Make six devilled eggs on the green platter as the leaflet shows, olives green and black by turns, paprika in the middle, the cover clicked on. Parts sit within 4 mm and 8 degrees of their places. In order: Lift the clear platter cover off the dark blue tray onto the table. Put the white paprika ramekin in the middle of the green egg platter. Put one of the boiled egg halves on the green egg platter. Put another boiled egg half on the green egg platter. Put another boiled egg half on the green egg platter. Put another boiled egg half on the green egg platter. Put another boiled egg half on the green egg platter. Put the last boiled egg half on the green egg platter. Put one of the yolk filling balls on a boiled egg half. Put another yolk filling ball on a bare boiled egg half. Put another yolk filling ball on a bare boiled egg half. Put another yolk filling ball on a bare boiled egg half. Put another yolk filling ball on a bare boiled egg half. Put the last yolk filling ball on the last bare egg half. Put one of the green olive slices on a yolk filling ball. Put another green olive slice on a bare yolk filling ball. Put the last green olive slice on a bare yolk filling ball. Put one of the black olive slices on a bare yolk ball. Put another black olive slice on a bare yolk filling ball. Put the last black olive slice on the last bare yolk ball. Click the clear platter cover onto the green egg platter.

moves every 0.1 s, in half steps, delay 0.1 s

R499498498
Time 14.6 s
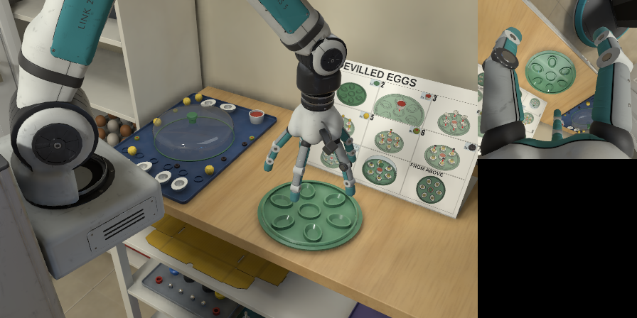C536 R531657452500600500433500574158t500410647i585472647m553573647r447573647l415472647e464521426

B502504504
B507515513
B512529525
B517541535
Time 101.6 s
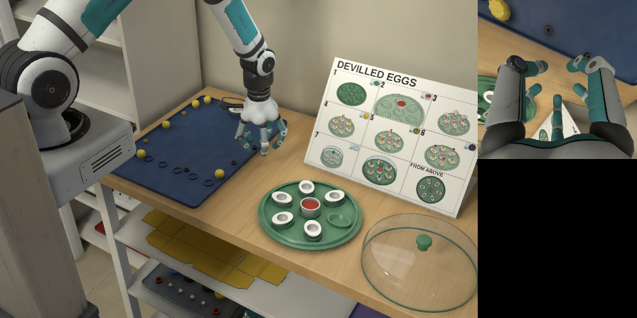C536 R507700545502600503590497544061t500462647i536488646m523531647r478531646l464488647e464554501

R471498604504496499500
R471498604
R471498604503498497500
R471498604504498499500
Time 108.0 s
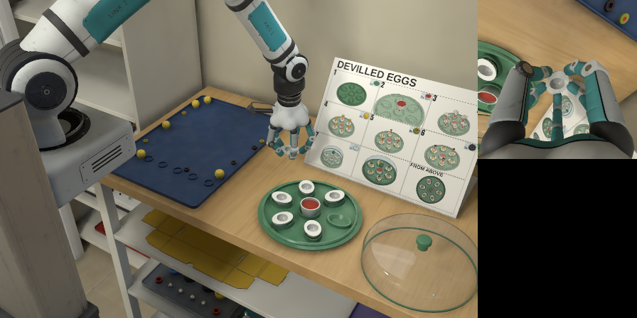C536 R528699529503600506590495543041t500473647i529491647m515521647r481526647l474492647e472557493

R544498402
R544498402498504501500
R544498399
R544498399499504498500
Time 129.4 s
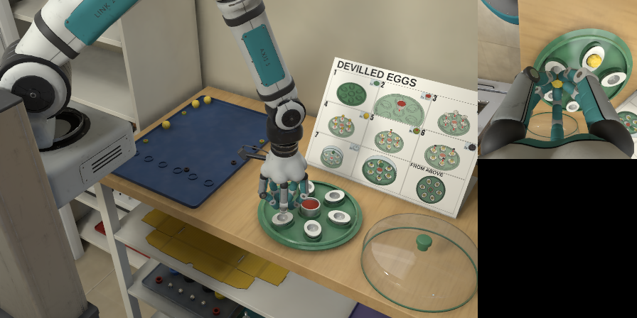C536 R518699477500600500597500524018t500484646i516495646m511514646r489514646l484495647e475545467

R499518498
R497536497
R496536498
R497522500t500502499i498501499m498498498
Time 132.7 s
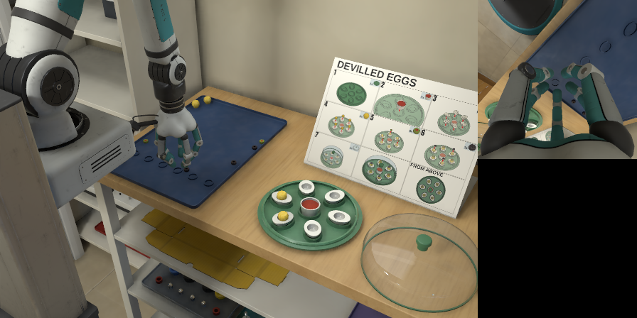C536 R452693519501600500563500578031t500477646i523493646m514519647r486519646l477493647e438532498

R411498555501472502500
R412498554501472502500
R412500554500472503500
R411500555500474503500
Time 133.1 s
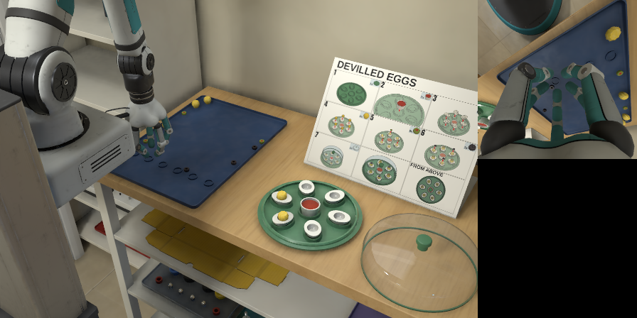C536 R433693531501600500544500590031t500477646i523493646m514519647r486519646l477493647e424532505

R412500554501480502500
R415502551501486502500
R432506540501492502500
R453510528501496502500
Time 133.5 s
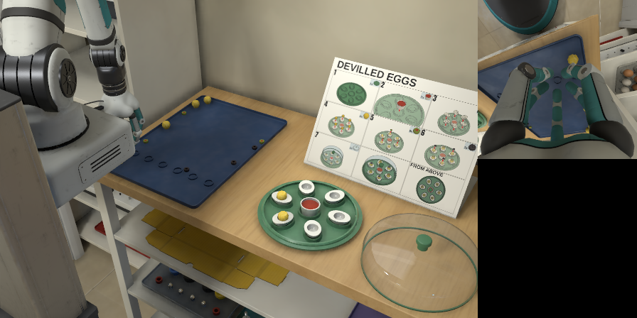C536 R414694544501600500530500595031t500477646i523493646m514519647r486519646l477493647e411535510

R477506513
hold
R502498499
hold
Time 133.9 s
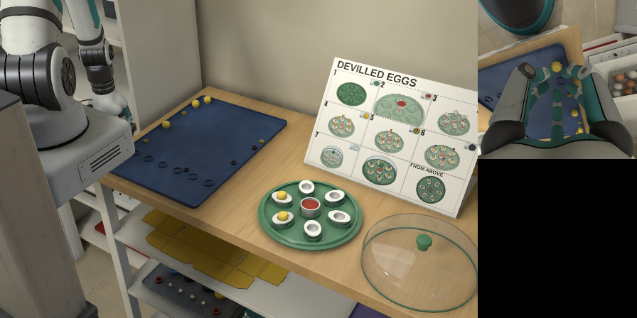C536 R407695548501600500528500596031t500477646i523493646m514519647r486519646l477493647e407537512

hold
hold
hold
R502498496
hold
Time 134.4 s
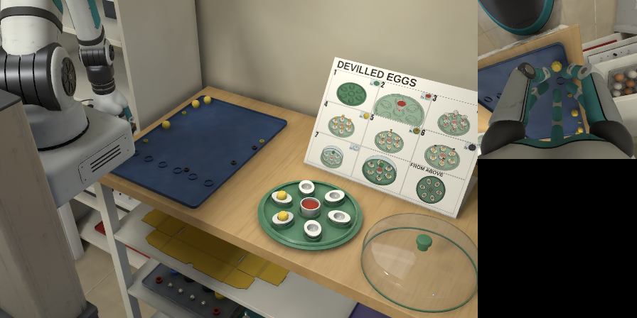C536 R407695548500600500528500596031t500477646i523493646m514519647r486519646l477493647e407537512

R502498496
hold
hold
R502518499
R502538499
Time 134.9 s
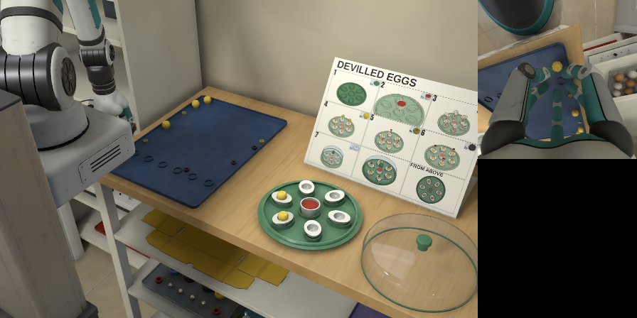C536 R407696548500600500528500596031t500477646i523493646m514519647r486519646l477493647e407537512

R502552496
R502556496
R500546497
R500530497
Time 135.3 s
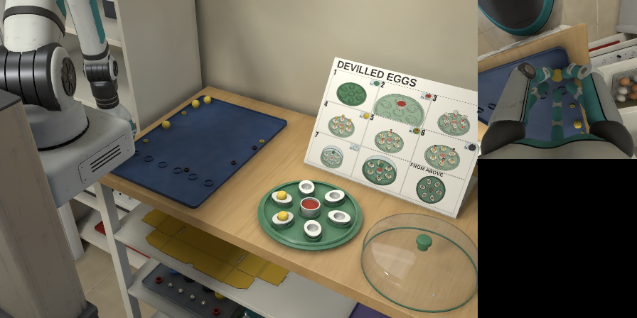C536 R408707548500600500528500596031t500477646i523493646m514519647r486519646l477493647e408545520

R500514497
hold
hold
Rt500501500i499500500m499499500r501499500l502500500
Rt500504500i496501500m497496500r503497500l505501500
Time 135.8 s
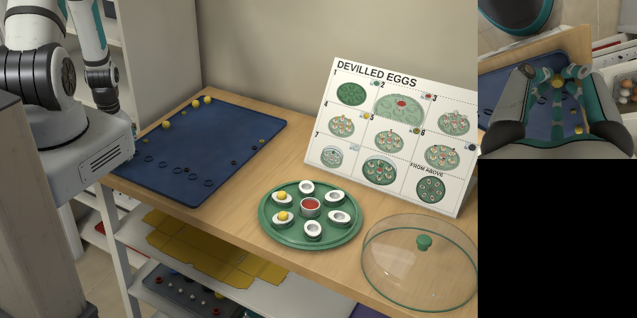C536 R408710548500600500528500596031t500477646i523493646m514519647r486519646l477493647e408549522

hold
Rt500504500i496501500m497496500r503496500l505502500
Rt500504500i496502500m497496500r503496500l506502500
Rt500504500i496502500m497496500r503496500
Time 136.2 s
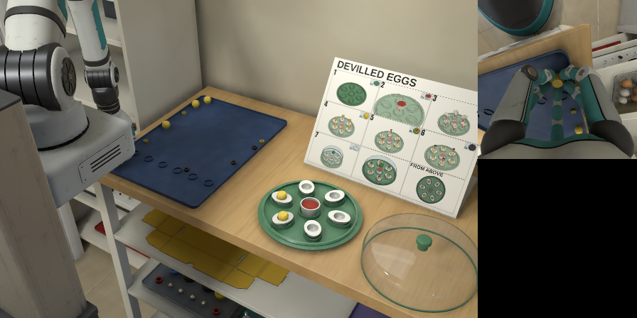C536 R408710548500600500528500596022t500481646i519494646m511515647r489516647l482494647e408549522

Rt500502500i495502500m500499499r503496500l501500499
Rt500501499i497501498m497496497r502497498l505502497
Rt500503498i495501497m496495496r503496497l507502496
Ri496501497m496495497
Rm497496498
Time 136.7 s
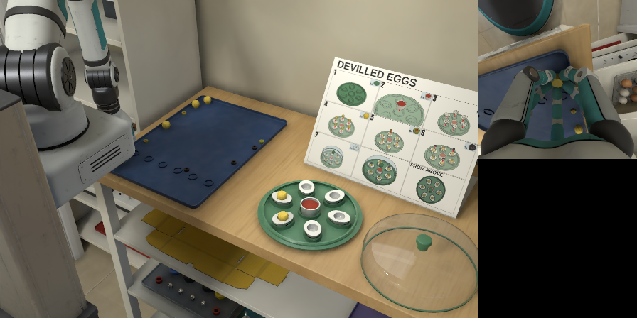C536 R408710548500600500528500596018t500482646i517494646m510514646r491513647l484494647e408549522

Rr502497498
hold
R500494497
R502480499
R507464496
R535454486
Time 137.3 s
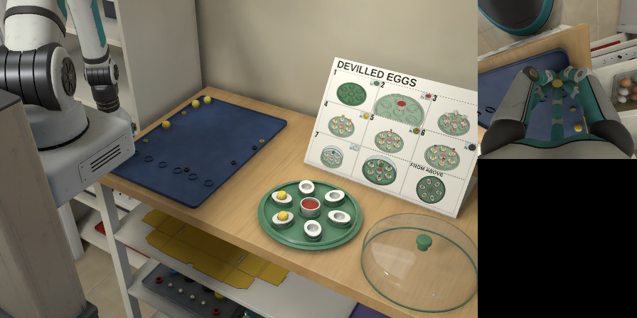C536 R408709548500600500528500596018t500482646i517494646m510514646r490513646l484494647e408547521

R568452475
R591462469
R600476467
R603486465
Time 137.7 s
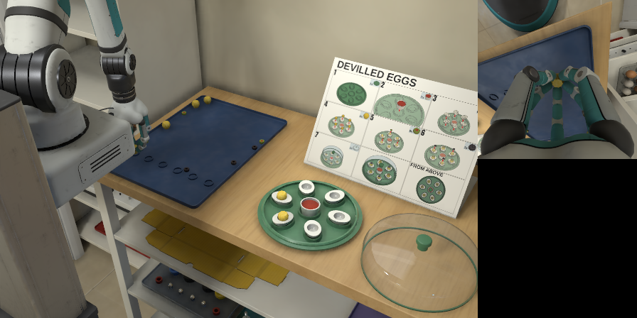C536 R423699543500600500528500596018t500482646i517494646m510514646r490513646l484494647e417539514

R603490465
R603494465
R606498465
R606498465
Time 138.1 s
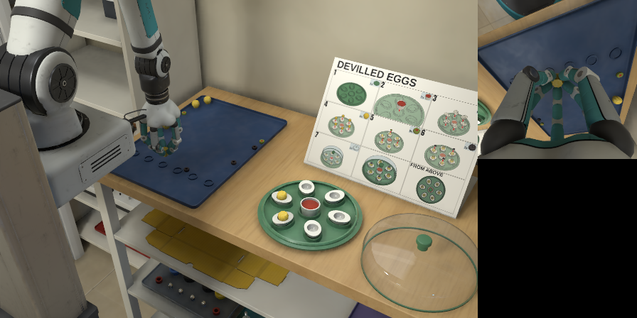C536 R446697535500600500528500596018t500482646i517494646m510514646r490513646l484494647e432537508

R606498465
R606500465
R606500465
R606498465
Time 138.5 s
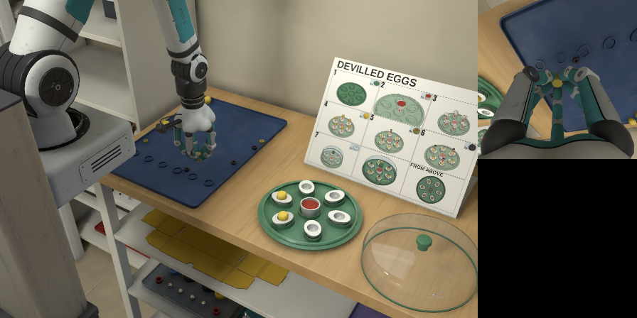C536 R469697528500600500528500596018t500482646i517494646m510514646r490513646l484494647e446539501

R606498465
R603500465m498497499l505502498
R604500466
R604500466
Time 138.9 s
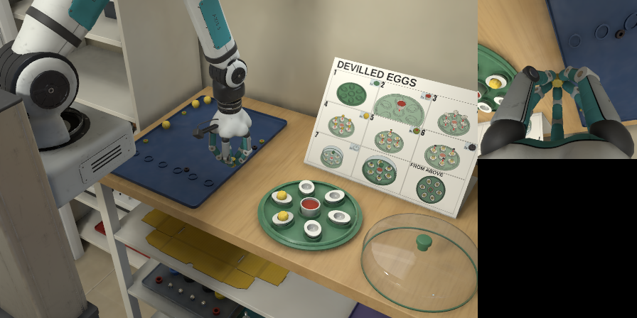C536 R492697520500600500528500596018t500482646i517494646m510514647r490513646l484495647e458541494

R604498466
R603498465
R603498465
R601500466
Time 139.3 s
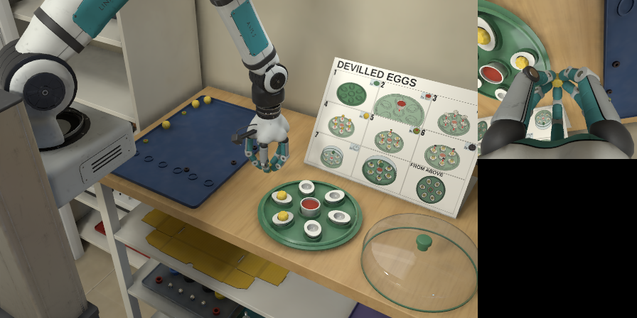C536 R514697513500600500528500596018t500482646i517494646m510514647r490513646l484495647e468547487

R598502468
R579506474
R554510481
R528506490
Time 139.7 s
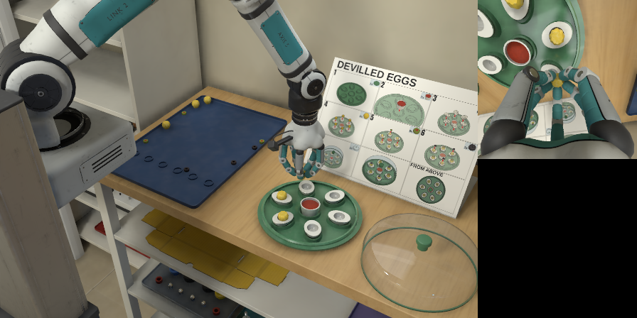C536 R534699506500600500528500596018t500482646i517494646m510514647r490513646l484495647e477554481

hold
hold
Ri495502497m498496498l506501497
hold
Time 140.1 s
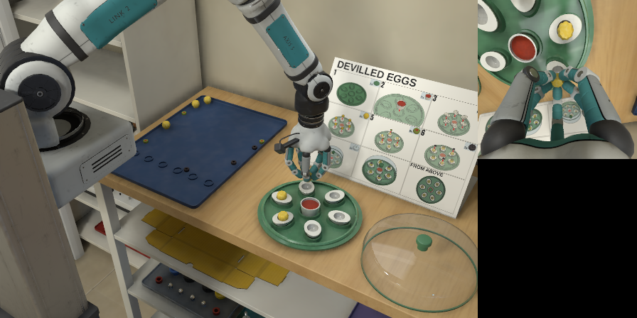C536 R536699506500600500528500596018t500482646i517494646m510514647r490513646l484495647e478556480

hold
R497498500
R496498501
hold
hold
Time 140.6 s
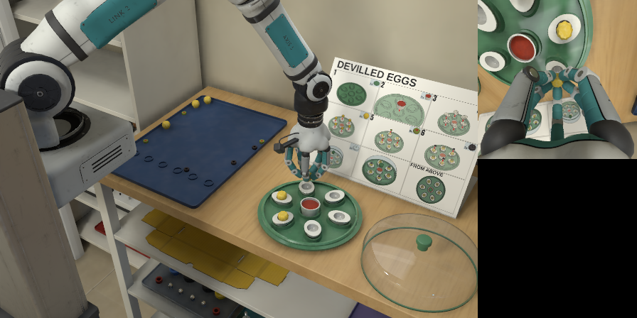C536 R536699506500600500528500596018t500482646i517494646m510514647r491513646l484494647e478556481

hold
R499516498
R499534498
R499536498
R500524500i497501499m498497499r501497499l504501499
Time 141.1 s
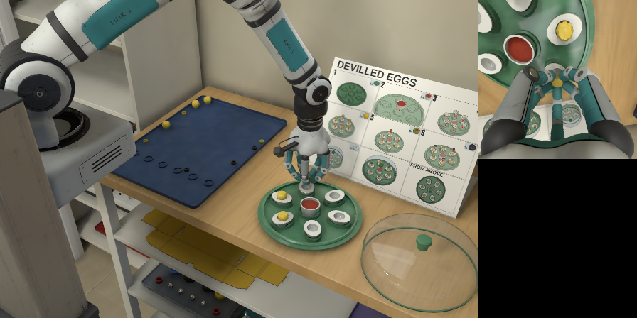C536 R536703506500600500528500596018t500482646i517494646m510514647r491513646l484494647e479559481

R497512500t500501500i499500500m499499500r500499500l501500500
Rt500499500i501500500m500501500r500501500l499500500
Rm501501500r500501500
R499498498t500499499l499500499
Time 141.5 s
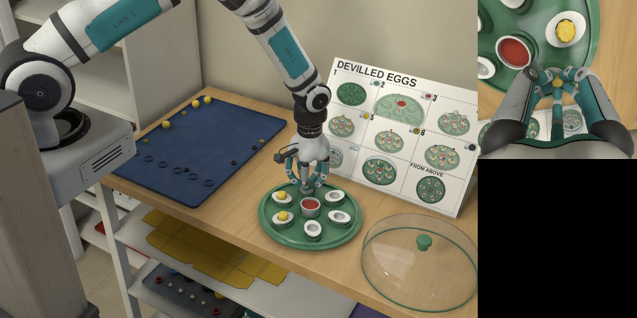C536 R536707506500600500528500596019t500482647i518494647m510514647r490514647l483494648e481562482

Rt500499500i501500500m501501500r499501500
Rt500497500i503499500m502503500r498503500l497499500
Rt500495501i505498500m504505500r496505500l494498500
Rt500496500m503504499
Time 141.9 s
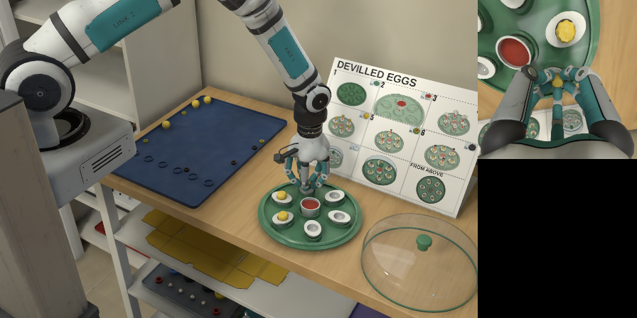C536 R536707506500600500528500596022t500480646i519494646m511515647r489515647l482494647e481562482

Ri502499500
Ri501500500l499500500
hold
hold
R495474504
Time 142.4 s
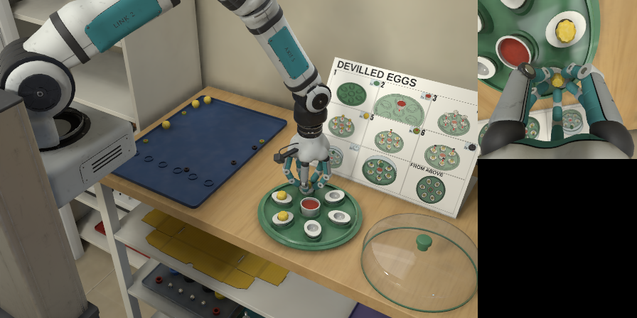C536 R536707506500600500528500596031t500476646i523492646m514519646r486519647l477492647e481562482

R490452513
R472448541
R453460572
R443472591502500499500
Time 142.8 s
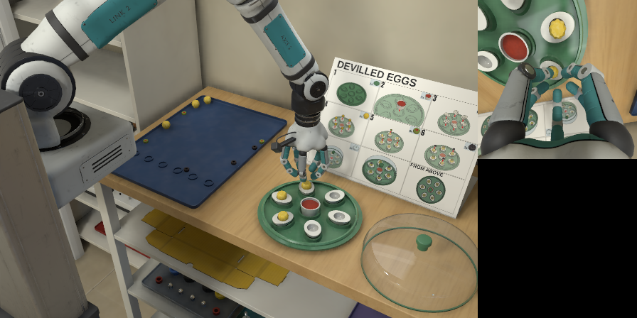C536 R534699510500600500528500596032t500476646i523493646m514519646r486519647l477493647e477556483

R442482594
R442490594503500497500
R440494594
R440496594503500497500
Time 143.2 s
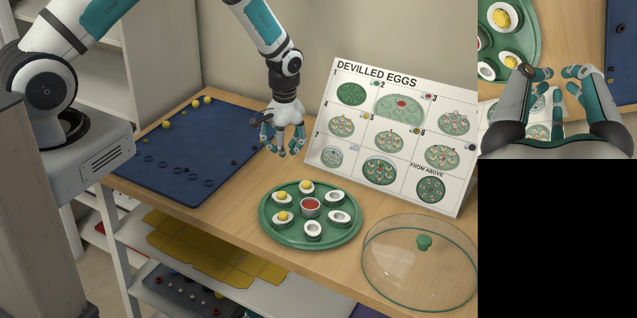C536 R522695531502600501528498596032t500476646i523493646m514519646r486519647l477493647e468553493

R442498594505500496500
R442500594
R442498594504500499500
R442498594504500499500
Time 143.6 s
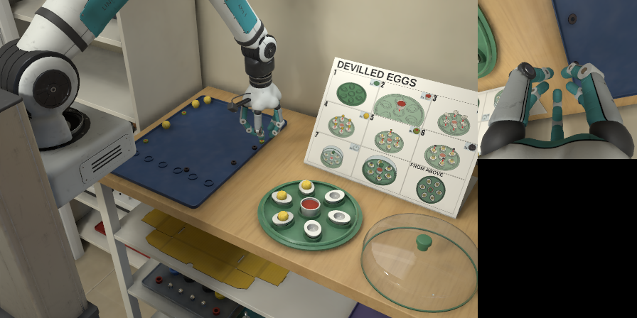C536 R509695552504600503528496596032t500476646i523493646m514519646r486519647l477493647e461554504

R444498593503498497500
R441498592503498497500
R442496594505500496500
R444498593
